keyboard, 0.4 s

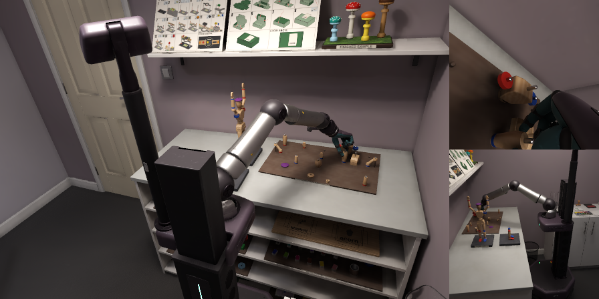R 515 793 1248, 26 91 -31, 77 0 64, 11, tips 15 28 125, 15 65 126, 6 44 74, -10 40 66, -21 39 60. Base. Camera 859, -5 50 87, 99 10 0

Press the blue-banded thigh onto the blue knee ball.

> x11 thumb 1 14 -5 index 2 -14 -5 middle 0 0 -5 ring 0 0 -4 little 0 0 -3
